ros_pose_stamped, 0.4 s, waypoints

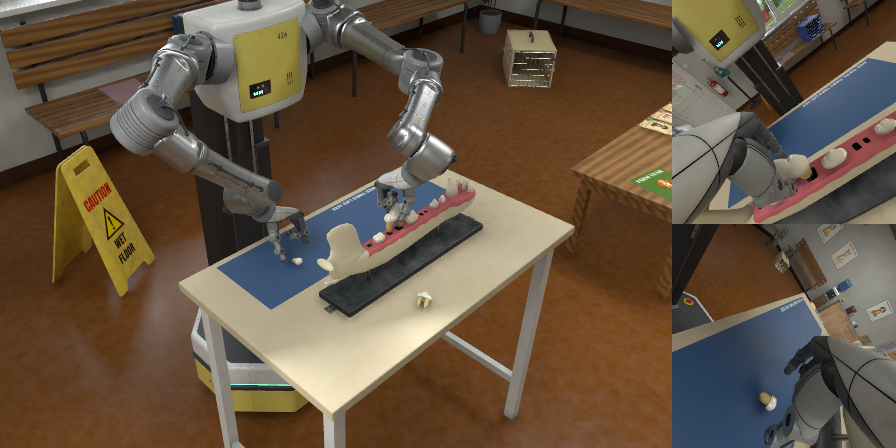R 404 -180 48, 31 6 -95, -16 99 1, 52, tips 11 4 134, 17 98 136, 7 47 80, -11 44 72. L 609 -19 178, 0 0 -100, 100 3 0, 11, tips 15 -31 134, 17 -69 135, 7 -48 68, -11 -46 60. Base. Camera 1480 -1031 1064, -60 56 -57, 69 72 -1
right_pose: {position: {x: 0.4038, y: -0.1799, z: 0.0477}, orientation: {x: -0.076, y: 0.984, z: 0.019, w: 0.157}}
right_gripper: {position: 0.0519}
right_thumb: {thumb_x: 0.0110, thumb_y: 0.0042, thumb_z: 0.1337}
right_index: {index_x: 0.0167, index_y: 0.0981, index_z: 0.1358}
right_middle: {middle_x: 0.0070, middle_y: 0.0467, middle_z: 0.0801}
right_ring: {ring_x: -0.0109, ring_y: 0.0437, ring_z: 0.0715}
left_pose: {position: {x: 0.6089, y: -0.0190, z: 0.1785}, orientation: {x: 0.696, y: 0.718, z: -0.002, w: 0.001}}
left_gripper: {position: 0.0113}
left_thumb: {thumb_x: 0.0154, thumb_y: -0.0311, thumb_z: 0.1341}
left_index: {index_x: 0.0168, index_y: -0.0690, index_z: 0.1354}
left_middle: {middle_x: 0.0069, middle_y: -0.0482, middle_z: 0.0679}
left_ring: {ring_x: -0.0107, ring_y: -0.0462, ring_z: 0.0604}
base: {forward: 0.0000, left: 0.0000, turn_left: 0.000}

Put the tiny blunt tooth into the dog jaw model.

right_pose: {position: {x: 0.4047, y: -0.1787, z: 0.0478}, orientation: {x: -0.076, y: 0.984, z: 0.020, w: 0.157}}
right_thumb: {thumb_x: 0.0111, thumb_y: 0.0040, thumb_z: 0.1338}
right_index: {index_x: 0.0167, index_y: 0.0982, index_z: 0.1357}
right_middle: {middle_x: 0.0070, middle_y: 0.0467, middle_z: 0.0796}
right_ring: {ring_x: -0.0109, ring_y: 0.0437, ring_z: 0.0716}
left_pose: {position: {x: 0.6089, y: -0.0169, z: 0.1788}, orientation: {x: 0.696, y: 0.718, z: -0.002, w: 0.001}}
left_gripper: {position: 0.0000}
left_thumb: {thumb_x: 0.0134, thumb_y: -0.0421, thumb_z: 0.1311}
left_index: {index_x: 0.0178, index_y: -0.0580, index_z: 0.1323}
left_middle: {middle_x: 0.0068, middle_y: -0.0483, middle_z: 0.0679}
left_ring: {ring_x: -0.0106, ring_y: -0.0457, ring_z: 0.0604}
